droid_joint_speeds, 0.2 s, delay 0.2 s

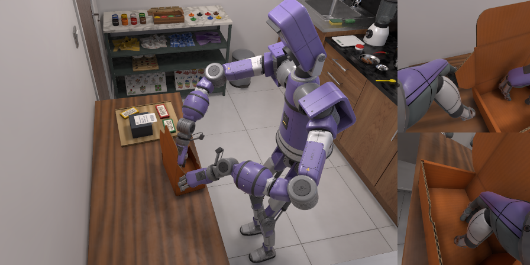R joints 86 21 -114 68 94 -25 -9, 518 -22 859, -4 -5 -100, 57 82 -6, 38, tips 15 19 125, 21 71 126, 4 75 125, -13 75 121. L joints 64 55 -76 108 32 -43 83, 504 145 969, 12 -41 -90, -99 -11 -8, 61, tips 15 -10 125, 20 -87 125, 4 -84 125, -13 -85 121. Torso joints 527. Base. Camera 668 978 2030, -17 -72 -67, -98 20 2

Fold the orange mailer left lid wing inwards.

[0.00, 0.00, 0.00, 0.00, 0.00, 0.00, 0.00, 0.50, 0.000, 0.000, 0.000, 0.002, 0.010, -0.001, 0.000, 0.000, 0.000, 0.000, 0.000, 0.000, -0.03, -0.33, 0.04, 0.00, -0.17, -0.30, 0.12, 0.38, 0.000, 0.000, 0.000, 0.005, 0.007, 0.000, 0.000, 0.000, 0.000, 0.000, 0.000, 0.000, 0.000, 0.000, 0.000, 0.00]
